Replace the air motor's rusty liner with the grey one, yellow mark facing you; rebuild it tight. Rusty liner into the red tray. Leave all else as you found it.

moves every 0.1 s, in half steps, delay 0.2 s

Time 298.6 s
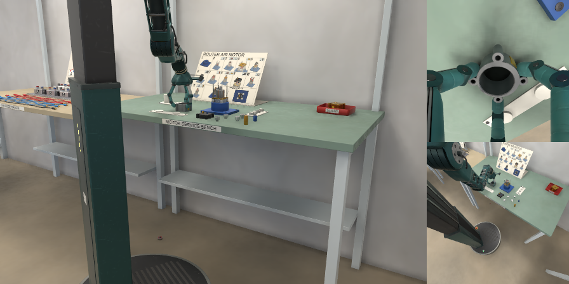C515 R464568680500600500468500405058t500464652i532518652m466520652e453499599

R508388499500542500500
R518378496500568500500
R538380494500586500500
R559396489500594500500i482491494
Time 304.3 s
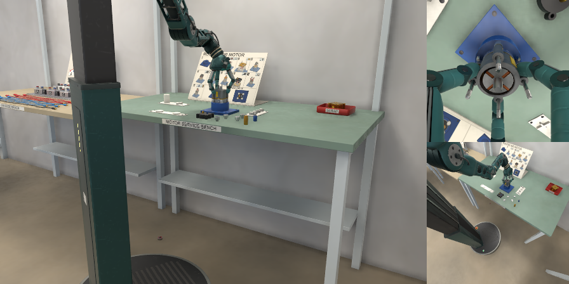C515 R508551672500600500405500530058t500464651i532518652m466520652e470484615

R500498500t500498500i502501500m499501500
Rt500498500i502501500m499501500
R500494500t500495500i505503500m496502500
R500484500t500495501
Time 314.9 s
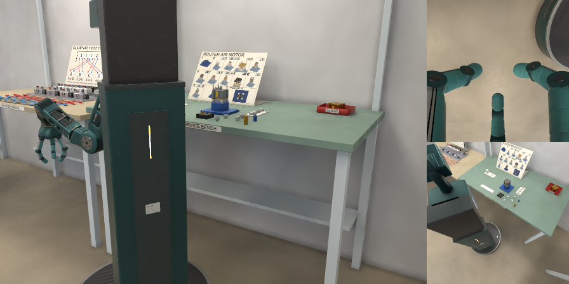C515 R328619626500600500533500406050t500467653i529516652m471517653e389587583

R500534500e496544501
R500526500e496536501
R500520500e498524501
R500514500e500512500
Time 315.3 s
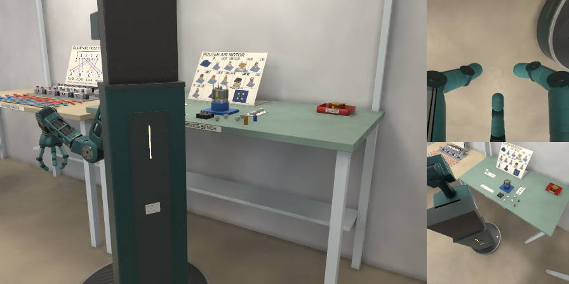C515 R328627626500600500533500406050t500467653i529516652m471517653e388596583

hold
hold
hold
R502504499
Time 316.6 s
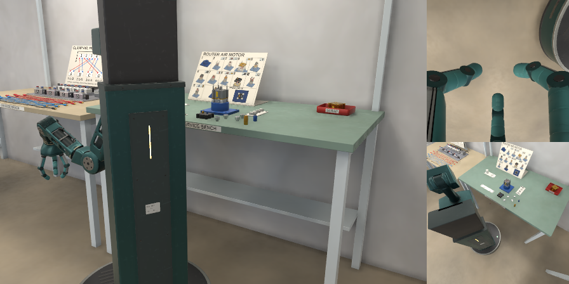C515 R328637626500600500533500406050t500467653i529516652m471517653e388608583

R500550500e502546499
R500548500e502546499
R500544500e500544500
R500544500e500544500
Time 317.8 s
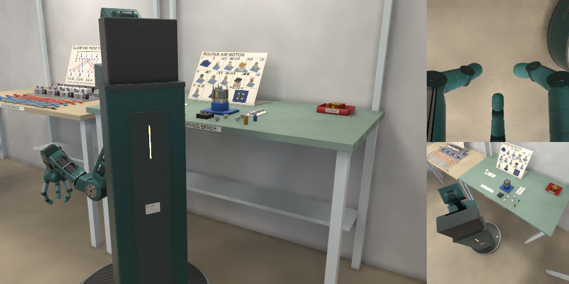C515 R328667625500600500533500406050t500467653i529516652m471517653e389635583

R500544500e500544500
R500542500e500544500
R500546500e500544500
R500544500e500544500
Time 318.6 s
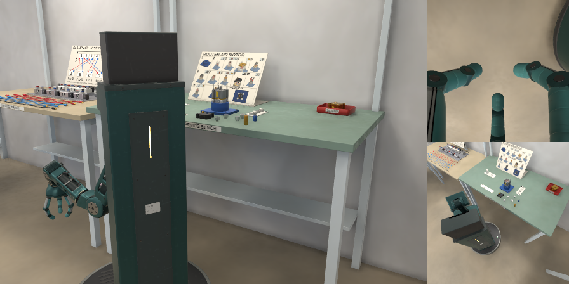C515 R328685625500600500533500406050t500467653i529516652m471517653e389653583

R500546500e500544500
R500542500e500544500
R500540500e500542500
R500542500e500542500
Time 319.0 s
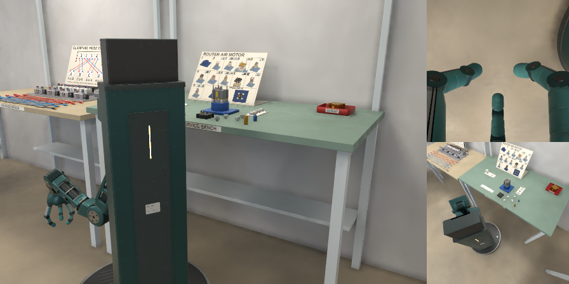C515 R328694626500600500533500406050t500467653i529516652m471517653e389662583

R500542500e500542500
R500544500e500544500
R500544500e500544500
R500544500e500544500
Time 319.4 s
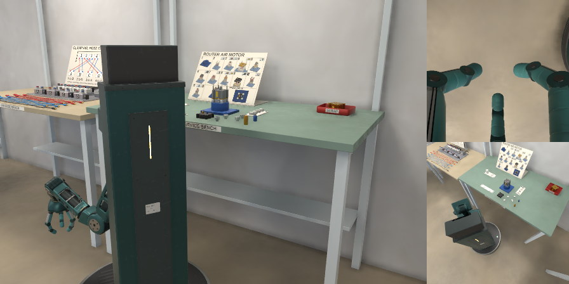C515 R328702625500600500533500406050t500467653i529516652m471517653e389671583

R500542500e500544500
R500542500e500544500
R500544500e500544500
R500546500e500544500
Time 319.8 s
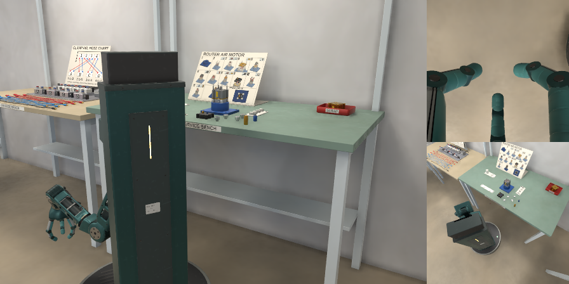C515 R328711625500600500533500406050t500467653i529516652m471517653e389680583

R500544500e500544500
R500542500e500544500
R500540500e500544500
R500536500e498544501
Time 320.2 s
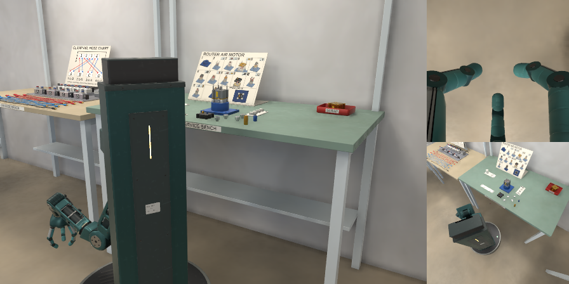C515 R328720626500600500533500406050t500467653i529516652m471517653e389689583

R500530500e496540501
R500524500e498530501
R500516500e500518500
R500508500
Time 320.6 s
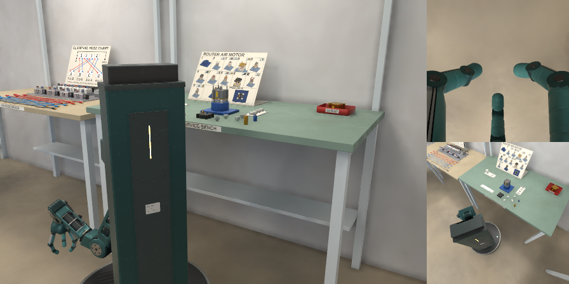C515 R328728626500600500533500406050t500467653i529516652m471517653e388698583

hold
hold
R508504512500504500500
R520508529500508500500
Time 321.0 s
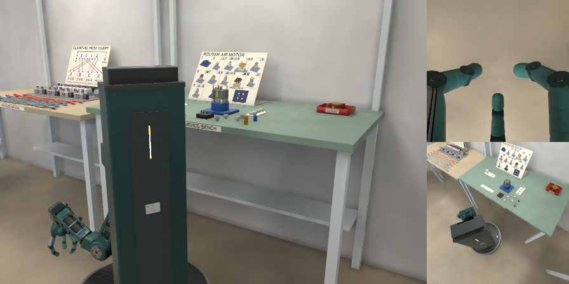C515 R328730626500600500533500406050t500467653i529516652m471517653e388700583

R539512554500514500500
R556516578500520500500
R572520596500526500500
R584524600500530500500
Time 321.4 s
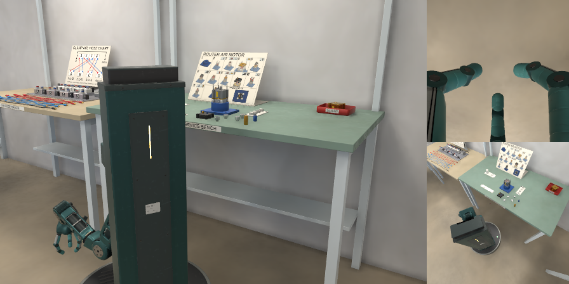C515 R334731633500600500526500404050t500467653i529516652m471517653e390700585

R592526600502532499500
R597526594502532499500
R603526588502534499500
R610528581500534500500
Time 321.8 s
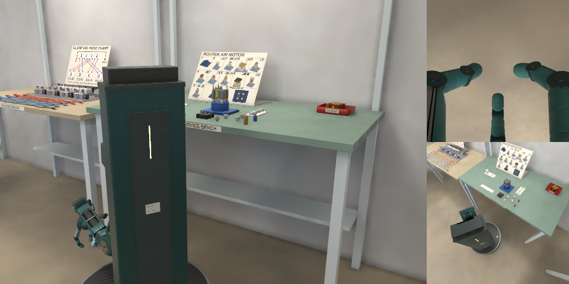C515 R351736654500600500506500400050t500467653i529516652m471517653e396700592

R615530573500534500500
R616530564502536499500
R621532552501536497500
R627532544501536497500
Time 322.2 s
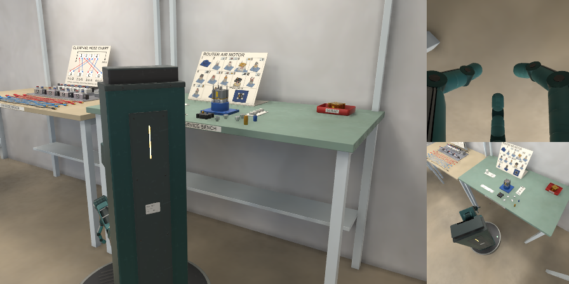C515 R373742670499600499481499402050t500467653i529516652m471517653e403700598

R632532534502536499500
R633532525502536499500
R633534513502534499500
R632534504501534497500
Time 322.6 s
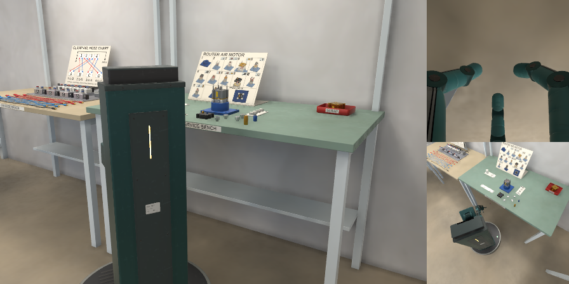C515 R400749678499600500457499410050t500467653i529516652m471517653e411701601

R633534494499534498500
R635532487499532498500
R634532478502532499500
R630530473502530499500
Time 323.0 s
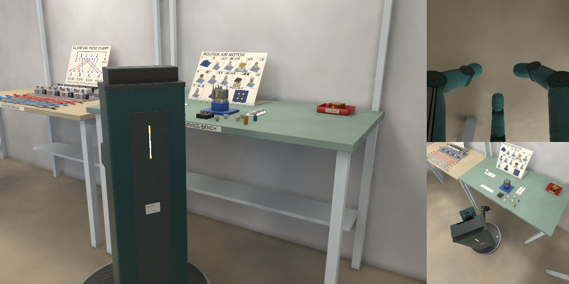C515 R427756679499600499436499423050t500467653i529516652m471517653e420702600

R620528468499528498500
R605524467499524498500
R576518475499518498500
R547512482501510497500
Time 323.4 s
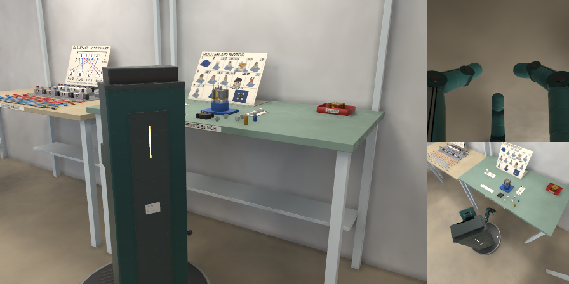C515 R450761674499600500423499436050t500467653i529516652m471517653e428703598

R523504492501504497500
hold
hold
hold
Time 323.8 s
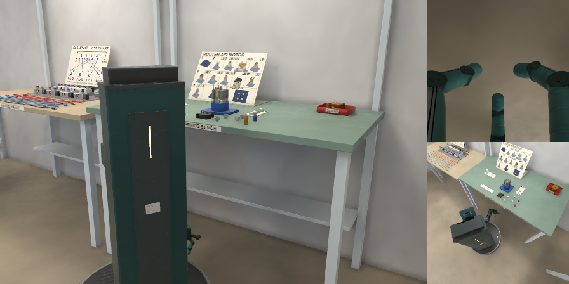C515 R462764670500600500418500443050t500467653i529516652m471517653e431704596

hold
hold
hold
R498500501
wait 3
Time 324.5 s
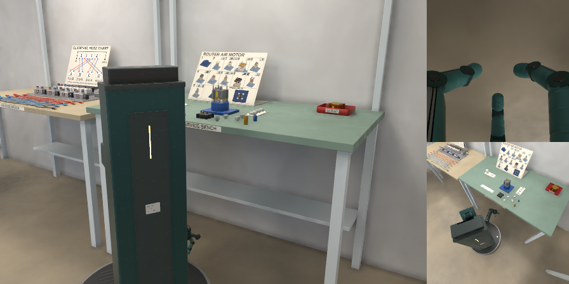C515 R461764670500600500418500443050t500467653i529516652m471517653e431704596

B502500500
B510500501
B521500501
B533500500
B544500500
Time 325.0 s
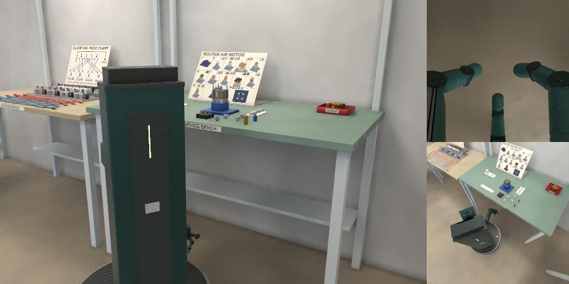C515 R460763672500600500418500443050t500467653i529516652m471517653e430704597

B553500500
B560500501
B565500501
B569500501
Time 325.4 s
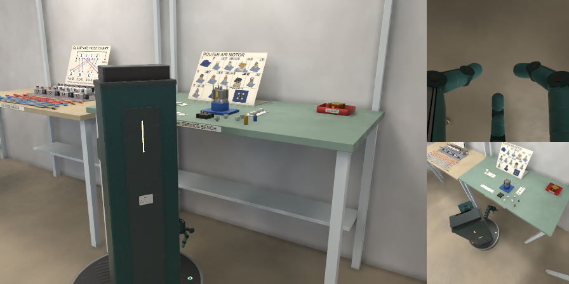C515 R452764689500600500418500443050t500467653i529516652m471517653e423704612

B571500501
B571500500
B569500500
B564500500
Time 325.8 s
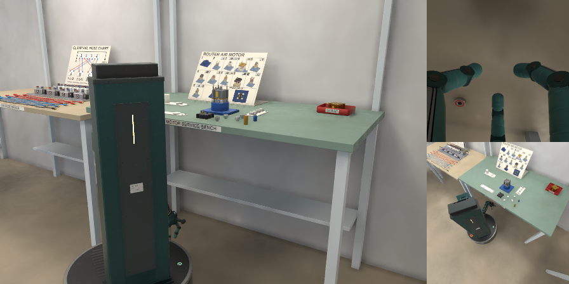C515 R439764714500600500418500443050t500467653i529516652m471517653e410704636

B558500501
B549500501
B540500501
B529500500
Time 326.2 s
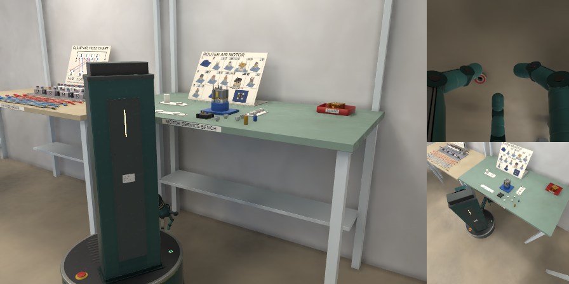C515 R428764735500600500418500443050t500467653i529516652m471517653e398704660

B518500500
hold
hold
hold
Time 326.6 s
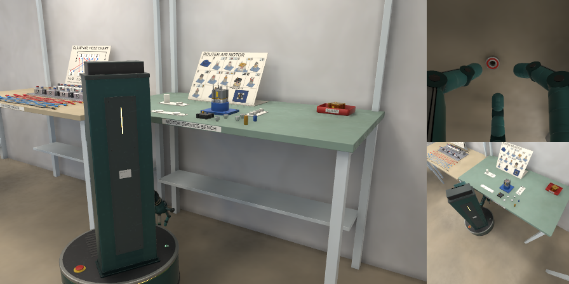C515 R422764747500600500418500442050t500467653i529516652m471517653e392704672

hold
R497510505500496500500
R496524512500492500500
R493546517500488500500
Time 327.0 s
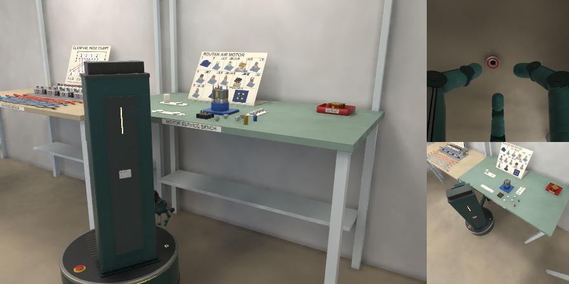C515 R422764746500600500418500442050t500467653i529516652m471517653e392704672

R493560517500486500500
R496554512500490500500
R498536507
R499518503
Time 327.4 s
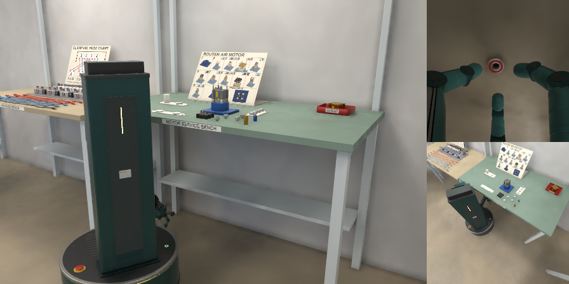C515 R421774749500600499423500436050t500467653i529516652m471517653e393702675

hold
hold
R500500500
R500504500
R500516500
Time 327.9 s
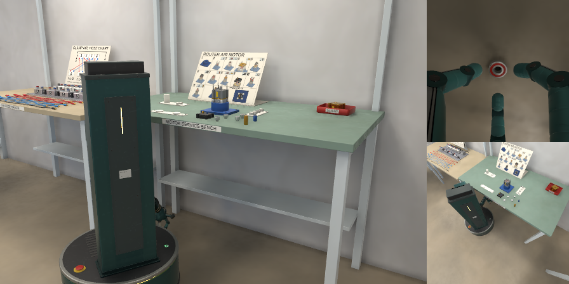C515 R421777750500600500424500435050t500467653i529516652m471517653e393701677

R500530500
R500538500
R500534500t500503500i498499500m503499500
R500522500t500509500i493496500m507496500
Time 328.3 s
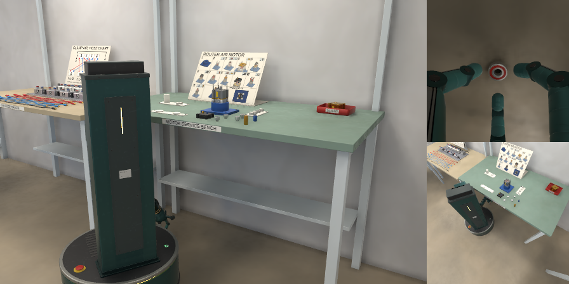C515 R421780750500600500424500435050t500467653i529516652m471517653e393701678

R500510500t500513500i490494500m511494500
Rt500511500i490494500m510494500
Ri496498500m505497500
Rt500502499m502499499
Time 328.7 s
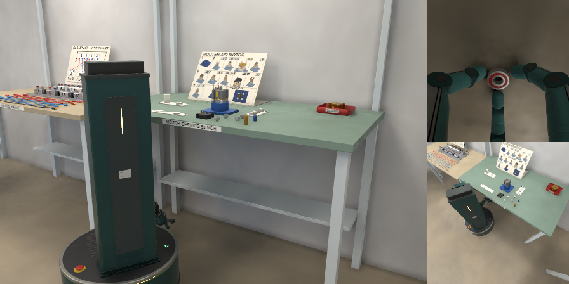C515 R421785750500600500424500435039t500473653i525514652m475514653e394700681

Rt500505497i495497497m506497497
Rt500508496i490494495m510494495
Rt500510496i488493494m512493494
R499502498
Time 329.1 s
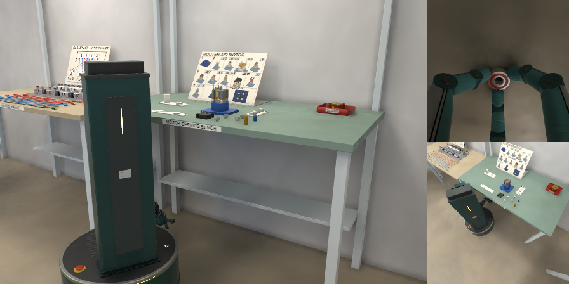C515 R421785750500600500424500435028t500479653i520512653m480512653e394700680

hold
R499498498m511494495
R499490498
R500482500
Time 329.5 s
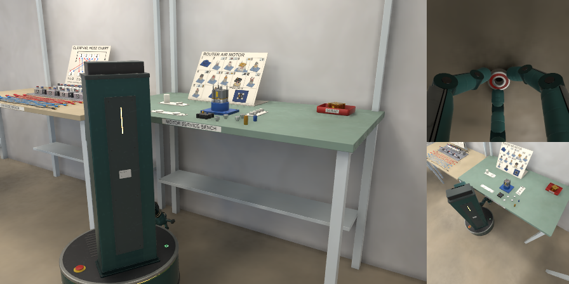C515 R421785750500600500424500435027t500480652i520511652m481511652e394700680

R501474502
R501460502
R501440502
R500426500
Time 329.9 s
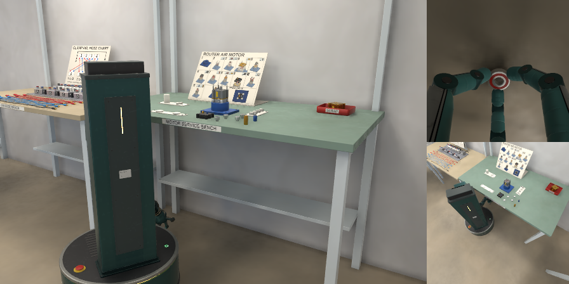C515 R421781750500600500424500435027t500480652i520511652m481511652e393701678

R500420500
R500430500
R501448502
R500472500
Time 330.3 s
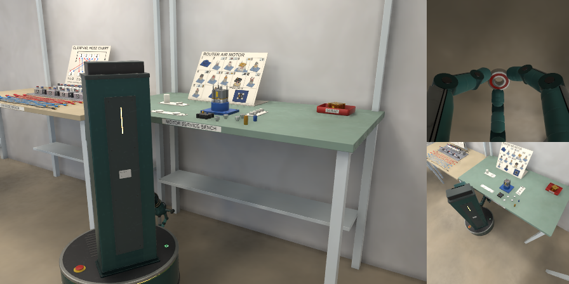C515 R421768750500600500424500435027t500480652i520511652m481511652e392703674

R500488500
hold
hold
hold
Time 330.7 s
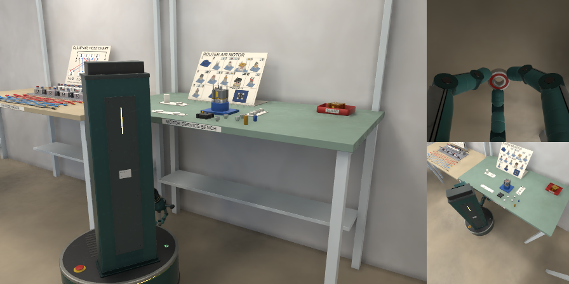C515 R421761750500600500424500435027t500480652i520511652m481511652e392703674

B498500500
B490500500
B479500500
B467500500
B457500500
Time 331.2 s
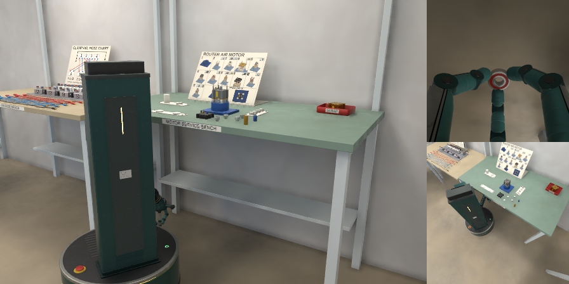C515 R421761749500600500424500435027t500480652i520511652m481511652e393703673

B448500501
B440500501
B434500501
B431500500
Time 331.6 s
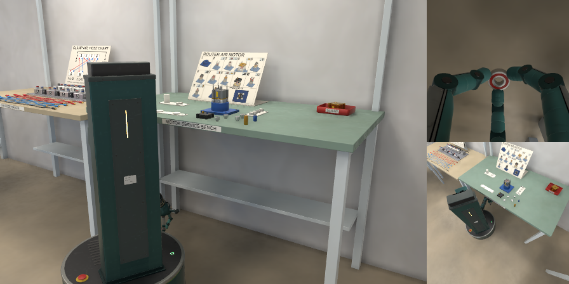C515 R429761734500600500424500435027t500480652i520511652m481511652e400703659

B429500500
B429500500
B431500501
B436500501
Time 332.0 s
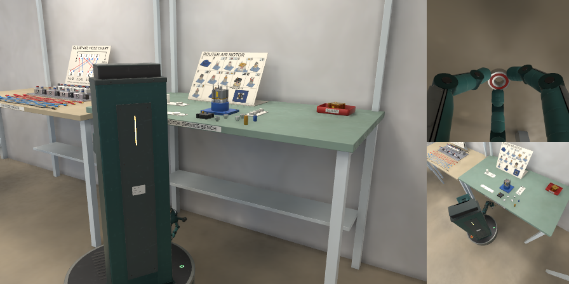C515 R443761706500600500424500435027t500480652i520511652m481511652e413703634

B442500500
Rm511495496 B450500500
B459500500
B470500501
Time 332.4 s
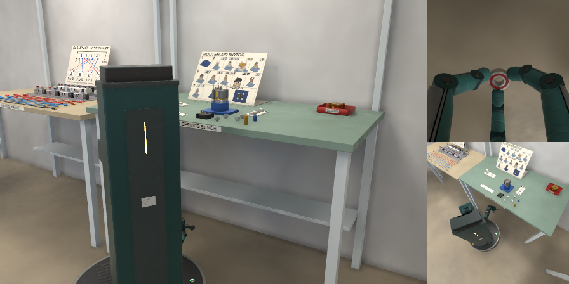C515 R454761684500600500424500435027t500480652i520511652m481511652e425703610

B481500500
Rm511495495
Rm511495495 B499500496
Rm511495495 B501500490
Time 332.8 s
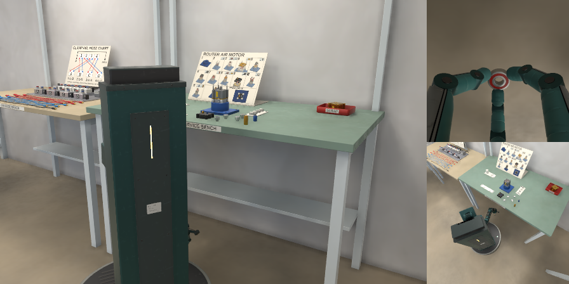C515 R459761674500600500424500435027t500480652i520511652m480511652e431703598

Rm511495495 B500500482
Rm511495495 B500500474
R502500499m511495495 B500500467
Rm511495495 B500500461
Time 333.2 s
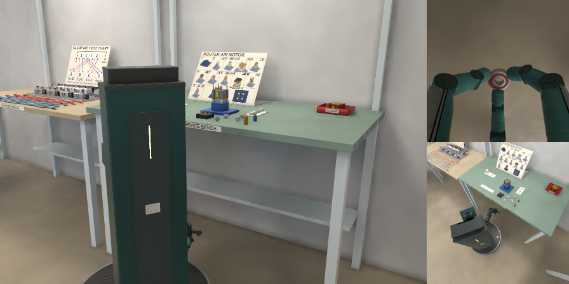C515 R463761673500600500422500437027t500480652i520511652m481511652e432703598

Rm511495495 B500500454
Rm511495495 B500500448
Rm511495495 B500500442
Rm511495495 B500500437
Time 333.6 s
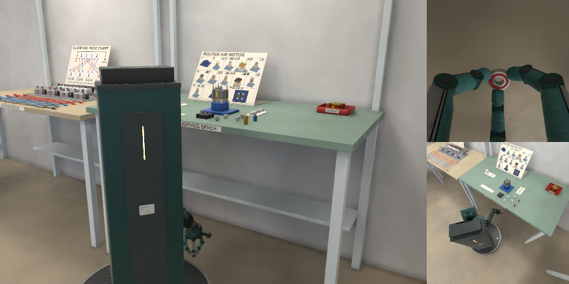C515 R478761669500600500415500447027t500480652i520511652m481511652e438703598

Rm511495495 B500500432
R502500499m511495496 B500500427
Rm511495496 B500500423
Rm511495495 B500500419
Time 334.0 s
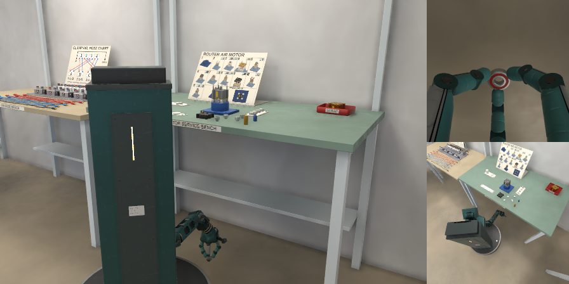C515 R499761658500600500407500463027t500480652i520511652m481511652e447703596

Rm512495495 B500500417
Rm512495495 B500500414
Rm511496495 B500500412
Rm511496495 B500500410
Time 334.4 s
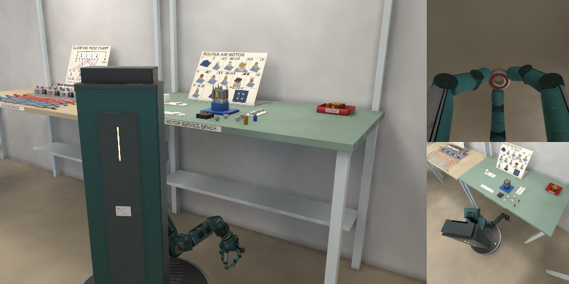C515 R520761643500600500402500483027t500480652i520511652m481511652e457703592

Rm511496495 B500500410
Rm511496495 B500500410
Ri489493495m511496496 B500500410
Ri489493495m511496496 B500500411
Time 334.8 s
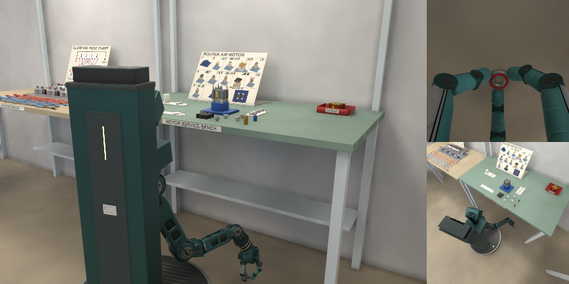C515 R543761614500600500401500511027t500480652i520511652m481511652e468703584

Ri489493495m511496496 B500500412
Rm512496495 B500500414
Rm512496495 B500500417
Rm512496495 B500500421
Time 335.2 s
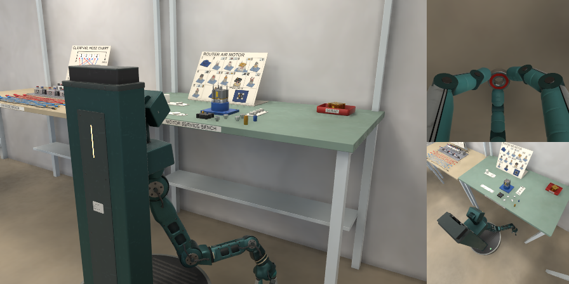C515 R557761585500600500406500535027t500480652i520511652m480511652e476703575

Rm512496495 B500500425
Rm511496495 B500500430
Ri488493494m511496495 B500500434
Rm511496495 B500500439
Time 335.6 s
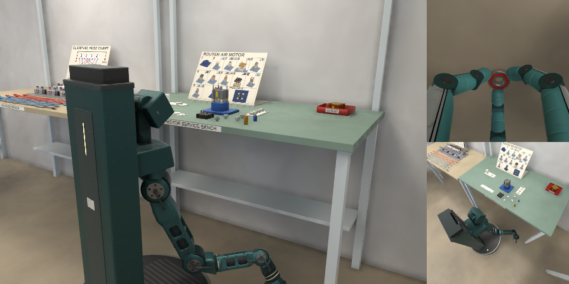C515 R562761557500600500417500555027t500480652i520511652m481511652e481703564

Rm511496496 B500500445
Ri489493495m511496496 B500500451
Ri489493495m511496496 B500500458
R501500502i489493495m511496496 B500500464
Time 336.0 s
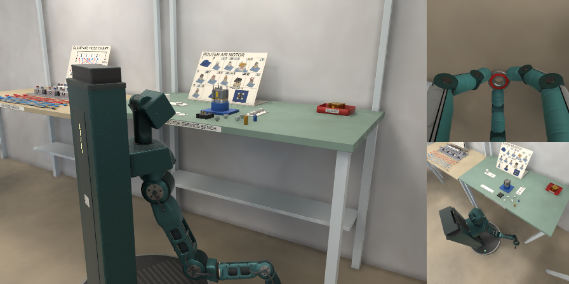C515 R562761537500600500426500567027t500480652i519511652m481511652e483703556

Ri488493494m511496495 B500500472
Rm511496495 B500500478
R501498502i489493495m511496496 B500500486
Ri489493495m511496496 B500500493
